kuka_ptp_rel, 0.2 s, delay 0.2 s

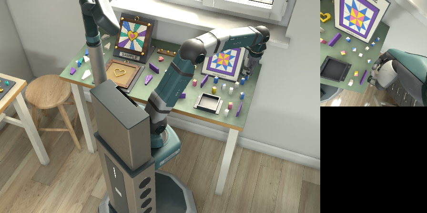R joints 8 25 81 74 -19, 545 -68 947, -59 -11 -80, 78 15 -60, 0, tips 18 37 107, 19 57 108, 6 44 74. Torso joints 468. Base. Camera -520 -737 2108, 42 51 -75, 76 -64 0

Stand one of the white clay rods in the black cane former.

PTP_REL {A1 -2.81, A2 2.39, A3 -0.44, A4 -2.07, A5 -15.17}
